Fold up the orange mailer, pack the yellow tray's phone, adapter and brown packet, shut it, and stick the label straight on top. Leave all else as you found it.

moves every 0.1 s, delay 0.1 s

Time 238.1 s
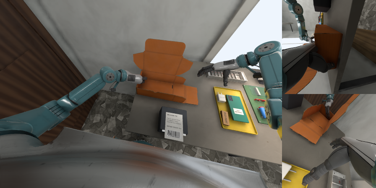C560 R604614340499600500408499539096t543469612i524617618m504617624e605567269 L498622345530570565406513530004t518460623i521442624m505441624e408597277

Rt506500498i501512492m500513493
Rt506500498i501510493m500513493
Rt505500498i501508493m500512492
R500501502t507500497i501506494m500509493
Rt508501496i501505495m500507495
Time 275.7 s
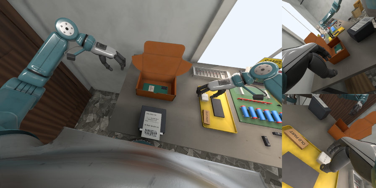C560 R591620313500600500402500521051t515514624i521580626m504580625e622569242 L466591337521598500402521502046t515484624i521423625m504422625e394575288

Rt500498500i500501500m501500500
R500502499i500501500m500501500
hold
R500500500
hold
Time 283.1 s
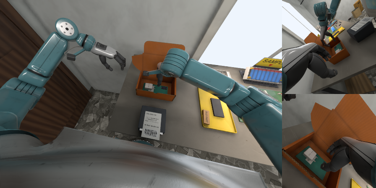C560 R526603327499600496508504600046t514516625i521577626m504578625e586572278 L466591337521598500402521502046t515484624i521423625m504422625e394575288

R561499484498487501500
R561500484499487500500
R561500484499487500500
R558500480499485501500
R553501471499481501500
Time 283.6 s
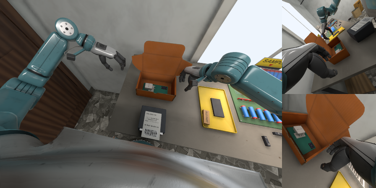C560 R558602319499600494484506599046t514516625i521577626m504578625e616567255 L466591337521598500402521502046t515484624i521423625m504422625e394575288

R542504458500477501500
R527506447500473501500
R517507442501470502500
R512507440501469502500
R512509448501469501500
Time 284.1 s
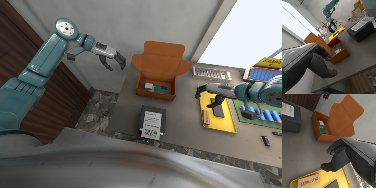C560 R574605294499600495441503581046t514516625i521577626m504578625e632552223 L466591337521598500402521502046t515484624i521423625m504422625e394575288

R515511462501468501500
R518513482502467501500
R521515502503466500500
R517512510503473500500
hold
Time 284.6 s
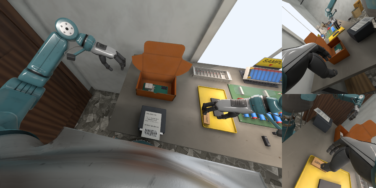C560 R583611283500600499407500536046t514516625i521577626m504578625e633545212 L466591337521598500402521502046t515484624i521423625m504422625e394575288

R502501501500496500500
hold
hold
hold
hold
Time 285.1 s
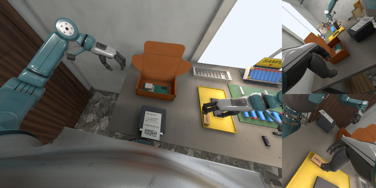C560 R585611284499600500404500529046t514516625i521577626m504578625e633548215 L466591337521598500402521502046t515484624i521423625m504422625e394575288

R500514500t501502500i500498500m500498500
R500526500
R501527500
R501519500
R504510499
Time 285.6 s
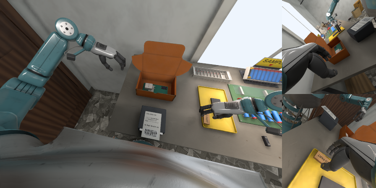C560 R585620284499600500404500529042t515518625i521575626m504576625e632551216 L466591337521598500402521502046t515484624i521423625m504422625e394575288

R508503497
R510501497
R510500497
R509500497
R508501497
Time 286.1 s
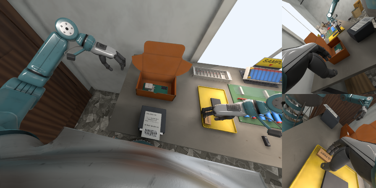C560 R589622282500600500404500529042t515518625i521575626m504576625e632550215 L466591337521598500402521502046t515484624i521423625m504422625e394575288

R504504499
R499506501
R497505501
hold
hold
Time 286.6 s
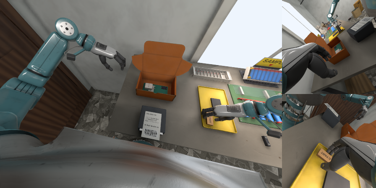C560 R590624282500600500404500529042t515518625i521575626m504576625e632550215 L466591337521598500402521502046t515484624i521423625m504422625e394575288

hold
Rt500506500i500494500m500494500
Rt500511500i500488500m500489500
Rt500506500i500494500m500494500
Rt500505499i500496499
Rt500509498i500495498m501498499
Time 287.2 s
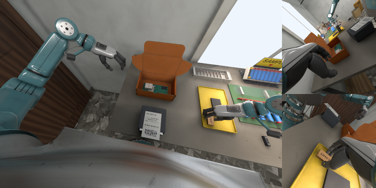C560 R590624282500600500404500529028t515525625i521568626m504568626e632551215 L466591337521598500402521502046t515484624i521423625m504422625e394575288

Rt501512497i500492498m501496499
Rm500496498
Rt501511497i500492498m500495498
hold
Rm500496499
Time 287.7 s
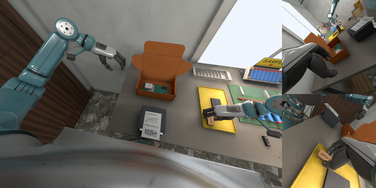C560 R590624282500600500404500529025t515527624i521567625m504568625e632551215 L466591337521598500402521502046t515484624i521423625m504422625e394575288

hold
hold
R500498500
R500493500
R500488500
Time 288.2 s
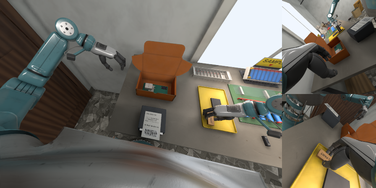C560 R590623282500600500404500529025t515527624i521566625m504568625e632550215 L466591337521598500402521502046t515484624i521423625m504422625e394575288

R500484500
R500478500
R500469500
R500472500
R500485500
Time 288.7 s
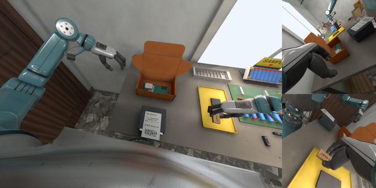C560 R590612282500600500404500529025t515527624i521566625m504568625e633546213 L466591337521598500402521502046t515484624i521423625m504422625e394575288

R500496500500500500500
hold
hold
R491496493498513500500
R482491489497525500500
R479489496496531500500
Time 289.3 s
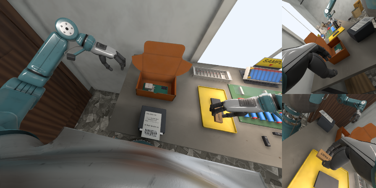C560 R588609281500600499406500535025t515527624i521566625m504568625e633543211 L466591337521598500402521502046t515484624i521423625m504422625e394575288

R482490511497531500500
R486491533498530499500
R488492549498530499500e500530537
R490493558499530499500
R489493559499529499500
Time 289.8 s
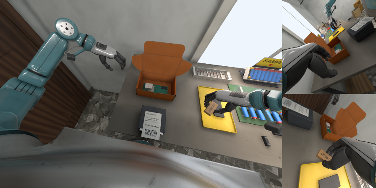C560 R580604291499600494438504579025t515527624i521566625m504568625e633546215 L466591337521598500402521502046t515484624i521423625m504422625e394575288

R481494555499529499500
R471495549500528498500
R458498536501524498500
R447500524501520498500
R442501517501517499500e459519555
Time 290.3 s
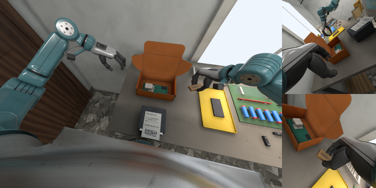C560 R567601317498600494483506598025t515527624i521566625m504568625e623562245 L466591337521598500402521502046t515484624i521423625m504422625e394575288

R441502515501516499500
R442504515501516499500
R446510514501516499500
R461525510502512499500
R477539505503506499500e477518504
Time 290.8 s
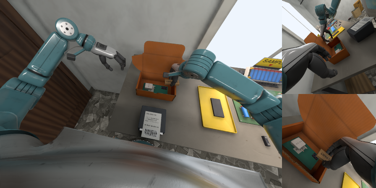C560 R537603326499600495513505599025t515527624i521566625m504568625e598572271 L466591337521598500402521502046t515484624i521423625m504422625e394575288

R491538501503502499500
R498529500t502511498
R500521500502500500500
R500516500
R500509499
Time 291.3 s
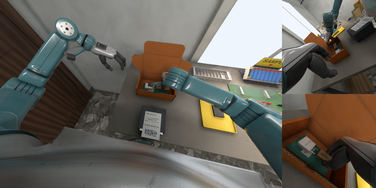C560 R531619327500600499519501598025t516527624i521566625m504567625e592579270 L466591337521598500402521502046t515484624i521423625m504422625e394575288

hold
hold
hold
Rt500506498i500496499m500498499 L511493502500503504500
R500499500t499500500i500499500m500499500 L521486504501507508500
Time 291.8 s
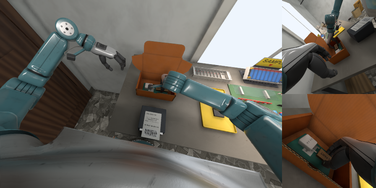C560 R531622327500600500519500598025t516527624i521567625m504567625e592580269 L467591337520598500402520502046t515484624i521423625m504422625e394575288

R501492500t500499500i500501500m500501500 L527482506500508509500
R500483499t500499500i500502500m500502500 L525482507499506506500
R499471497t500499500i500503500m500503500 L521483508496503500500
R501462496500497500500t500498500i500503500m500503500e505483509 L517486509493499494500
R509456497500487500500t500492500i500508500m500508500e519475504 L512490510491497490500
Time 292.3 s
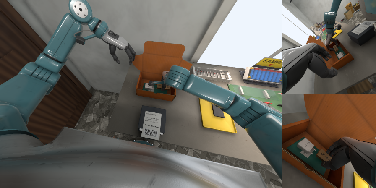C560 R530613326500600500518500598030t516524625i521569625m504570625e592578271 L479582341512599495401513511046t515484624i521423625m504422625e408570301

R517457497500476500500 L508493509491495489500
R522466497500469500500 L506494508491494488500
R523476498499466500500t499498500i500502500 L505495507491494488500
R524482499499465500500 L503497507491495489500
R525484500500465500500 L503498507492494489500
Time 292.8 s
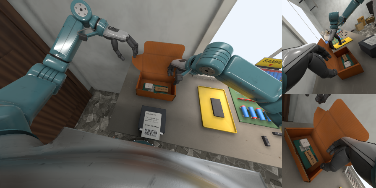C560 R540595325500600500471500596045t515517625i521577625m504577625e607566267 L483578344533592481406534498046t515484624i521423625m504422625e412572302

R525485499500466500500 L503498507492494488500
R524484499500466500500 L502498507492494488500
R523483500500465501500 L502498507492494488500
R524483500500466502500 L502499506492494489500
R525483503500469508500 L502499506491494489500
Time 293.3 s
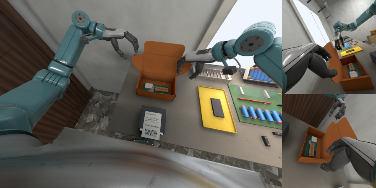C560 R553586325499600500420499560046t515516625i521577625m504577625e617558259 L485577348554579472416552483046t515484624i521423625m504422625e413577299

R523483507499474516500 L502498506491494488500
R517485511498486525500 L502499506492494488500
R512488514496498531500 L502499505492494489500
R507492515495507532500 L502498505492494489500
R504494515494511532500 L502499506492494488500
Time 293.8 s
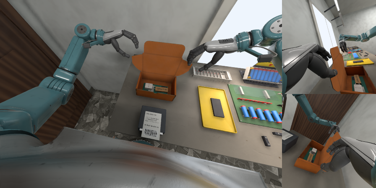C560 R561578330461592494414466538046t515517625i521577625m504577625e616560259 L487575351572561469431563465046t515484624i521423625m504422625e415583296

R502496514493512531500 L502499506492494488500
R502497514493513531500e493523492 L502499505491494489500
R501497514493514531500e493525490 L503499505491494489500
R500498513492514531500e490528489 L503499505492494488500
R499499513492513531500e485531489 L503500505492494488500
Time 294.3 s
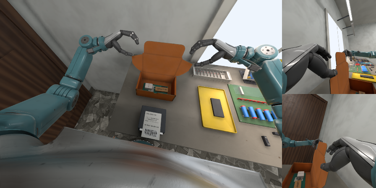C560 R560574337417555500456434560046t515517625i521577625m504577625e612573256 L489574354587540469450570448046t515484624i521423625m504422625e418589292

R499498512493512529500e479534490 L502499505492494489500
R499499507496508518500e483524493 L501499503495496493500
hold
hold
R500500500500500500500
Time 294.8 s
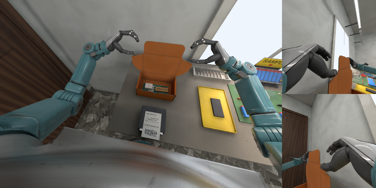C560 R560573342404526509488430570046t515517625i521577625m504577625e605585252 L490573356593525473463570439046t515484624i521423625m504422625e421594288

L501501500
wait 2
L501500500
hold
L501500499
hold
L500500500
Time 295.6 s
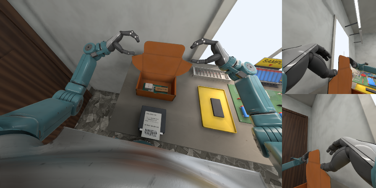C560 R560573342404526509488430570046t515517625i521577625m504577625e605585252 L490573355593525473463570439046t515484624i521423625m504422625e422594288

hold
R492500501 L508500499
R477500504 L522500495
R467500506501500500500 L533500492501500500500
R464500506 L536500491
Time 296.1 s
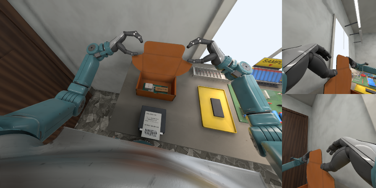C560 R553573343404526509488430570046t515517625i521577625m504577625e604586253 L496573354593526473463570439046t515484624i521423625m504422625e424594288

R472501504505500498500 L528500493505500500500
R486501502511500496500 L513501496511500499500
R497501500515500495500 L502501499516500499500
R500502499517500494500 L499502500518500499500
R500501498517500494500e496500504 L499501499518500499500
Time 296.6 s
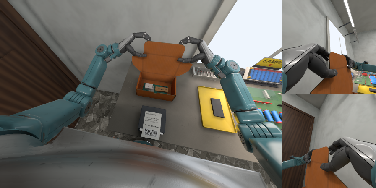C560 R544573344405529514484420557046t515517625i521577625m504577625e597589256 L505574352593529478463580453046t515484624i521423625m504422625e431596288

R500500497515500495500 L499500497516500499500
R500499496514500495500 L499499496516500499500
R499500495514500495500 L499499495515500499500
R499500495515500495500 L498499496515500499500
R499500495515500495500 L498500496515500499500t499500501
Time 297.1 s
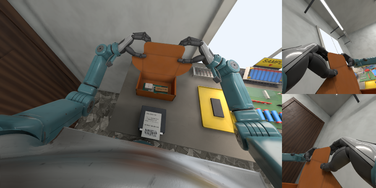C560 R544574343408533523476409533046t516516625i521577625m504577625e595590257 L505574350594533487465591478047t516484624i521423625m504422625e433596288

R500500495514500494500t499500500 L498500496515500499500t498500501
R500501495514500494500 L499501495515500499500
R500501495514499495500 L499502495515500500500t497500500i500500501
R499502496514499496500t497499499 L499502495515500500500t496500500
R499503496513500495500t496499499 L498503496514501500500
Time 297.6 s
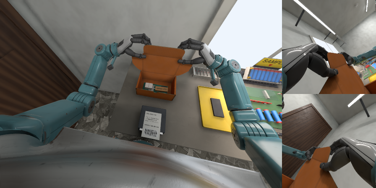C560 R544574340411534531467406509046t518517625i521578625m504577625e594591257 L504574348594534497466594503047t517483625i521422626m504422625e434596288

R500503495513500495500e502500499 L499503496514501499500i501501500e497500501
R500503495513500495500t495499500e503500499 L499503496514500499500t495501499
R500504496513500495500t495498500i500498500 L499504496514500500500i501502499
R500505496513500495500t495498500 L499505496514500500500t494502499
R500505497513500496500t495497500i501497500 L499505496514500499500i501503499
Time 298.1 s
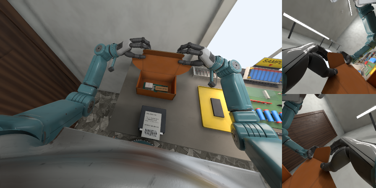C560 R544575338414533539460409487045t516518624i521579625m504577625e594591257 L503575346594533505467591527045t517482624i521421625m504422625e434596288

R499507496510499496500 L498507495511500499500t494504500
R499511494506500498500 L498511494506500500500i501504500
R498514492503500499500t497496500 L498514493t496505500
R498516494501500499500i500496499 L499516494502501501500
R499516496501500499500t501499500 L499517496t499504500i500505500
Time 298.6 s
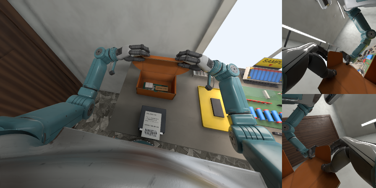C560 R543580335415531544456414476048t512515624i521579626m504577625e593594255 L503580343595531509468587538047t512484624i522421625m504422625e433598286

R500517498501500499500t502501500 L500518498502500500500
R500517500501499499500t503502500i500495500 L501518500t503499500i500506500
R500517502501499499500 L501517502501500500500i500507500
R500508502i500495500 L501509502t503498500e496498502
R500492500499500500500 L500494500499500501500m500501500
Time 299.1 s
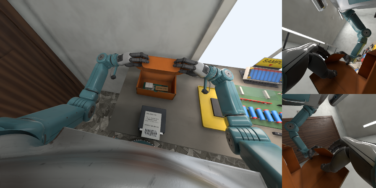C560 R543588334415531544455415473047t515516624i521577625m504579625e591595254 L502587342595530510469585542048t514485624i522423626m504421625e434600284

R502480500498500501500e508495499 L499481501498500501500m500502500
R505474503497501501500 L498474504497500501500
R512475505i499500500 L491475510497500501500i499503499
R521479506498500501500i500502500 L481480514498500500500i499501499
R530486504i500503500 L473486515
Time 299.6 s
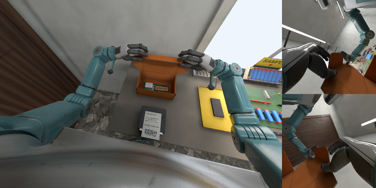C560 R547577335416532543455414476045t515516624i521574625m504578625e594593254 L500578345594532509467586539045t515484624i521427625m504423625e431597286

R535492500 L468491513499500500500i500497500
R529496497 L473496509i500496500
R515498498 L485499504
hold
hold
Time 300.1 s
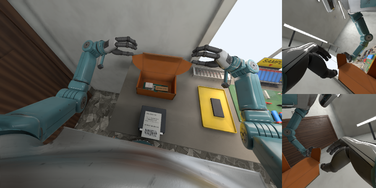C560 R559574336415531543456413477046t515516624i521577625m504578625e599588256 L488574349594532508467587538047t515484624i521423625m504423625e426593290

hold
hold
hold
R499501500
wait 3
R503501501506497490500t500505500i500495500m500495500 L498501502510503507500t500495500i500504500m500505500
R507502502513493480500 L495502505519506514500
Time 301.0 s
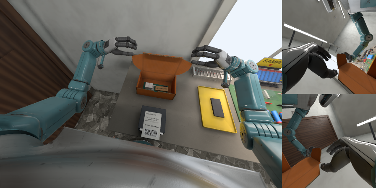C560 R559574336415531543456413477046t515516624i521577625m504578625e599588256 L488574349594532508467587537047t515484624i521423625m504423625e426593290

R509501504516492475500i500495500m500495500 L493501506524508517500t500495500m500505500
R509502503515492474500t500503500i500497500m500496500 L493502505524508517500t500496500i500504500m500503500
R508502502515492474500m500499500e511473512 L493502505524508518500t500498500i500501500m500501500
R508502502515492475500t501514497i500491498m500496498 L494502505523507518500t501486498i500508499m500505499
R507503503515492475500t500499500i499500500m501500500 L494503505523507517500t500501500i500499500m500501500
